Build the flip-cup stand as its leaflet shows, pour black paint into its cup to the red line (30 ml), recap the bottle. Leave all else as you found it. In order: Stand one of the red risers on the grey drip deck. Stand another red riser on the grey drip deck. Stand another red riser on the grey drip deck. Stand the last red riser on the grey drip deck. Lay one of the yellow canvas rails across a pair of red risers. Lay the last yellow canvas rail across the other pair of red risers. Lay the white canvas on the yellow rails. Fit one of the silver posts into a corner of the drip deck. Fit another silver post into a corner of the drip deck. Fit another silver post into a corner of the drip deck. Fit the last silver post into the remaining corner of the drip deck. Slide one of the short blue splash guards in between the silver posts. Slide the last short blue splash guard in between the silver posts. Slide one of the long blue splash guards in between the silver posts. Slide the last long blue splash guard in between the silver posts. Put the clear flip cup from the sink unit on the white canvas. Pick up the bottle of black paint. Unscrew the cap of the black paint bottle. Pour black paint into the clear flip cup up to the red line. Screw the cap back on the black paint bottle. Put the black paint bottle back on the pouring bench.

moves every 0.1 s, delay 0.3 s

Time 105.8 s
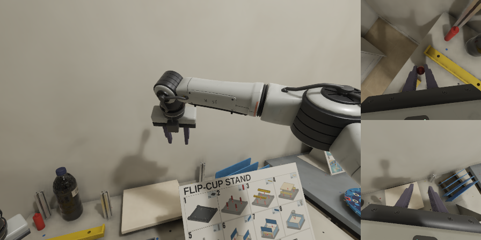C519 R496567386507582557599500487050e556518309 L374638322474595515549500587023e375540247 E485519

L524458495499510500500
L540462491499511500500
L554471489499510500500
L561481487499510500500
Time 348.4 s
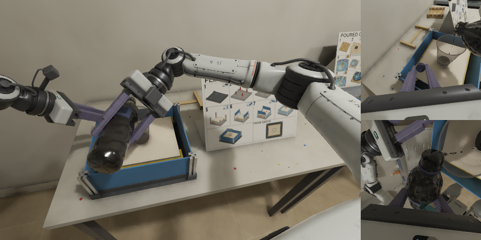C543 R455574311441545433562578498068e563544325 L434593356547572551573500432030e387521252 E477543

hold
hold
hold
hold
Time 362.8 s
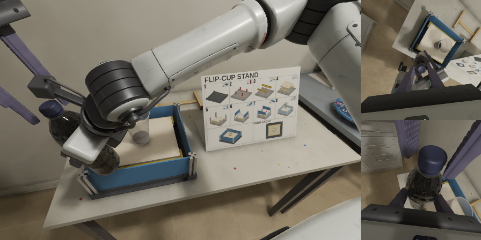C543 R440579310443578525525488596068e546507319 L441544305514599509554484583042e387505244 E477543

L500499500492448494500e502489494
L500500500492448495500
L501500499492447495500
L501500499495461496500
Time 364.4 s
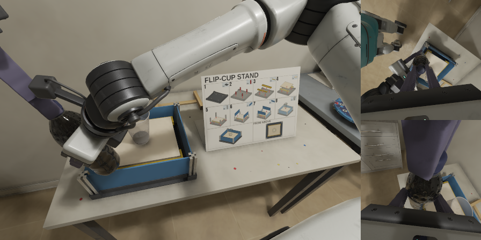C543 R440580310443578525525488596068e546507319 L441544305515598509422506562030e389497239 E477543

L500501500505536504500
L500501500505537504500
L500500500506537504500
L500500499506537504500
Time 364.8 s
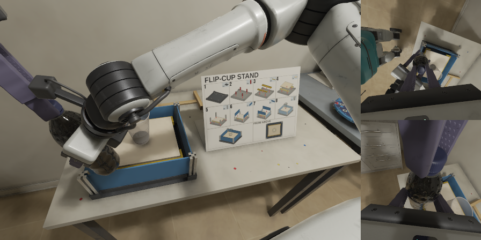C543 R440579310442578525525488596068e546507319 L441544305515598510444500583030e389497239 E477543

L500500499505537504500e499504502
L500501499505536504500
L500501500505536504500
L500501499505537504500
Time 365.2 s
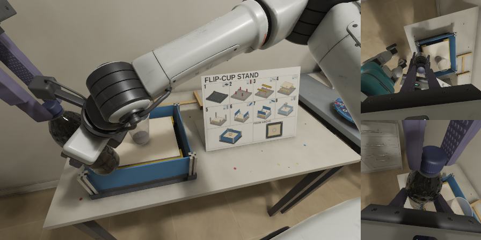C543 R440579310442577525525487596068e546507319 L441544305515598510497490599030e387501241 E477543

L500500499505537505500
L500500499505537505500
L500501499505537504500e500504503
L500501499505535504500
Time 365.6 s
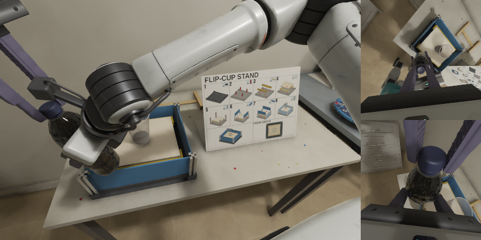C543 R440579310442577526525487596068e546507319 L441544305515598510550483585030e387504243 E477543

L500501498504527504500
L500500498503519503500
R500499500500499500500 L500499500499495499500
L500500501
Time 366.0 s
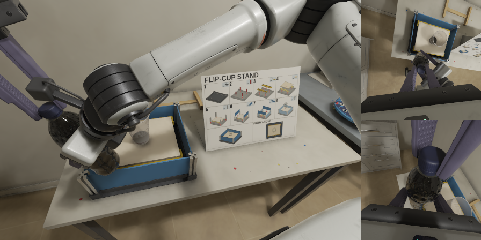C543 R440579310443578527527486595068e546507319 L441544305516598510585481549030e387507244 E477543

hold
hold
R500498499501502501500
L500499500501503500500
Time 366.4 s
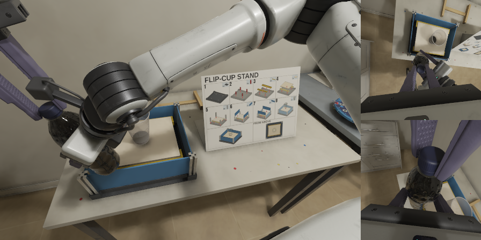C543 R440580310443578526525487596068e546507319 L441544305516598510585482549030e387507245 E477543

L500499500503514501500
L500500500503520502500
L500500500502513501500
L500500500501506500500
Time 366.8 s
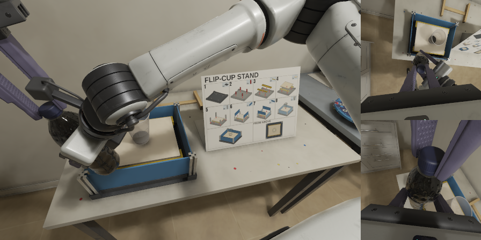C543 R440579311443578528528486595068e545507319 L441544305516598510587482545030e387507245 E477543

hold
hold
L501500500501502500520
hold
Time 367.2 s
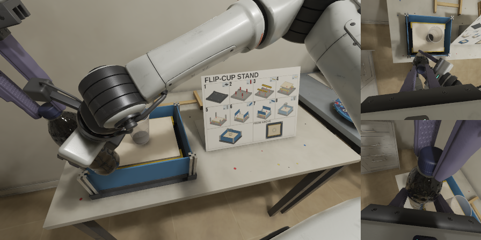C543 R440579311444577529529486595068e544506319 L441544305516598510593482532030e387508245 E477543

hold
hold
L500500500501503500500
hold
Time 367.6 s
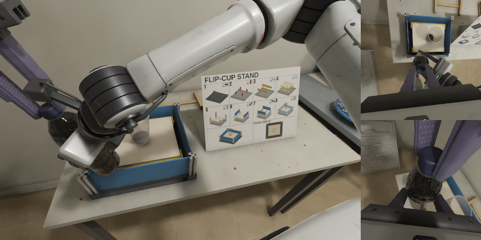C543 R440579310444577529529486595068e544506319 L441544305516598510593482532030e387508245 E477543

L499496499
L498486498
L494476498499500501500e507482497
R501499500 L486468499497500504500e514468493
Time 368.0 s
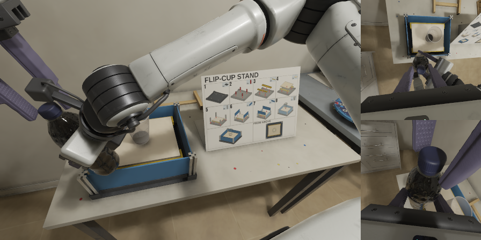C543 R440579310443577527527486595068e545507319 L441544305516598510594482530050e386508245 E477543

L475469501496500507500e517464491
L461482505496500508500e513472490
R500496500 L452496509496500507500e508483493
R500490500 L451502510497499506500e503494498
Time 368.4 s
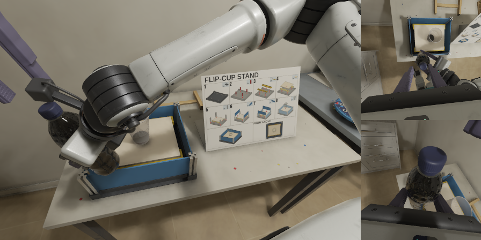C543 R440579310443577527527486595068e545507319 L436533305512599508594486530050e390501244 E477543

R500484500500499500500 L459503508498499505500e501501502
R500484500 L473504505498500504500e501501502
R501489500 L485503503e502498501
R501494500 L494501502500500502500
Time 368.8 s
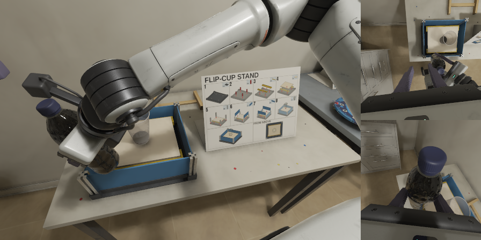C543 R440577310443577527527486595068e546506319 L416531309503600502595497531050e394493241 E477543

R500498499
L500500500
hold
B502500503
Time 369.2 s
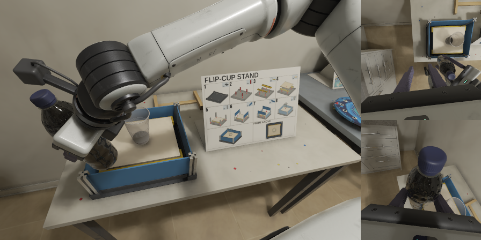C543 R440573310442577527526486596068e547504318 L410532310500600500595500531050e394492242 E477543

B511500513
B525501529
L498502501 B539502546
B549502558
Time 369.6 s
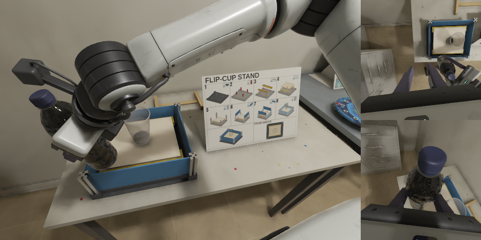C543 R439573310442577527526486596068e547504318 L410531310499600501595500531050e394492242 E477543

R498500500 L497501500 B554503564
B554503564
B550503560
B541502551
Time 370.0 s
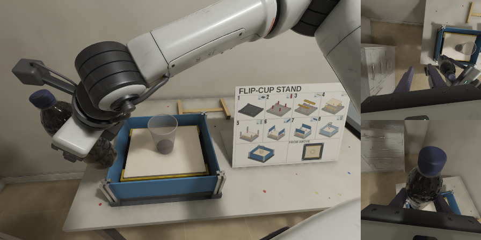C543 R440573310442577527526486596068e551504314 L410532309499600501595500531050e396492241 E477543

B530501537
L502498498 B516501519
L503498499
R503497499
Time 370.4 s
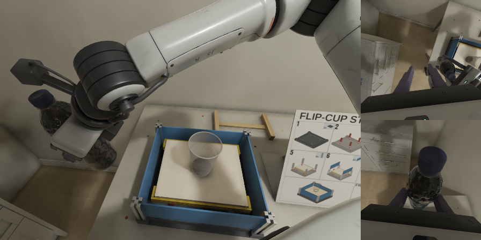C543 R440573310443577527526487596068e549504315 L410532309500600501595500531050e395492241 E477543

L502499499
hold
hold
hold
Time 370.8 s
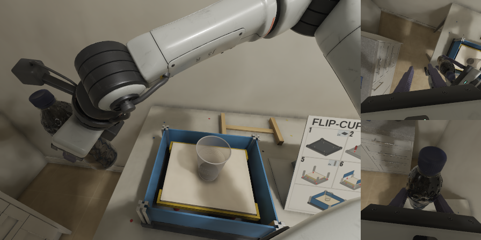C543 R440573310442577527526486596068e547504318 L410531310500600501595500531050e394493242 E477543

hold
R504501511500504500500
R507505524500510501500
R512508537499515501500
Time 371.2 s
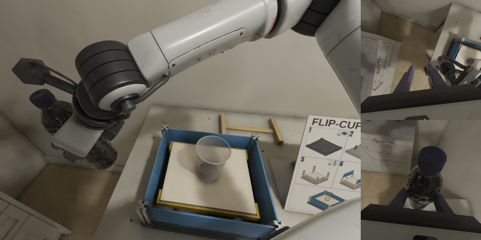C543 R440573310442577527526486596068e547504318 L410532310500600501595500531050e394492242 E477543

R515510546499519501500
R516511551499521502500
R517512552500522502500
R518512553500523502500
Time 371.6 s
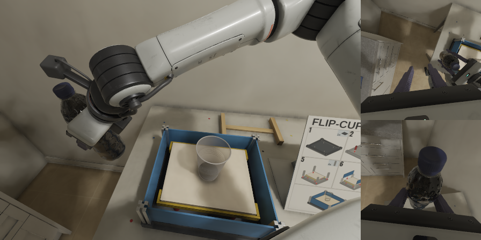C543 R443576323447577536542488590068e549506319 L410532310500600501595500531050e394492242 E477543

R518512553500523502500
R518511552500522502500
R518511552500522502500
R519512551501522502500
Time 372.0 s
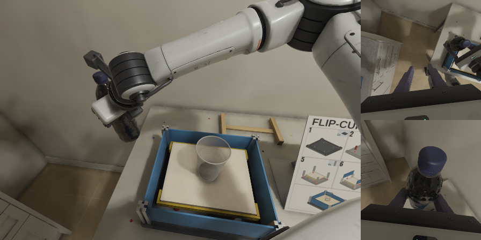C543 R451582346459576551570490570068e550510321 L410532310500600501595500531050e394492242 E477543

R520512550501522502500e489511502
R523513548501522502500e488510501
R526514546501523502500
R531516543501523502500
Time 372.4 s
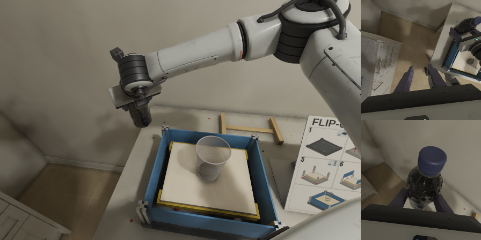C543 R459588369476574562590493543068e548516322 L410532310500600501595500531050e394492242 E477543

R534518540502523502500
R537519536502523502500
R539520532502522502500
R541520530502522501500
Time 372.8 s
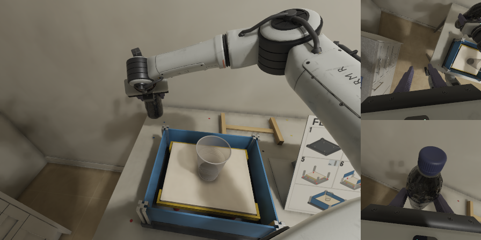C543 R472595389497573568599496509068e543522323 L410531310500600501595500531050e394492242 E477543

R542521528502522501500
R538522525502520501500
R533522521502517501500
R520518513501510501500
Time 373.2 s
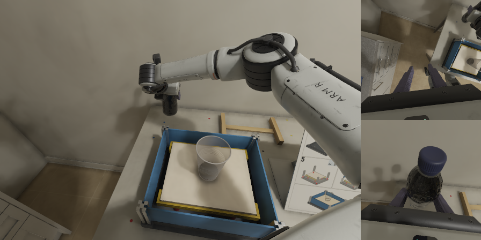C543 R489604404519572567597498475068e539530324 L410531310499600501595500531050e394492242 E477543

R508513505500504500500
R501506501
hold
hold
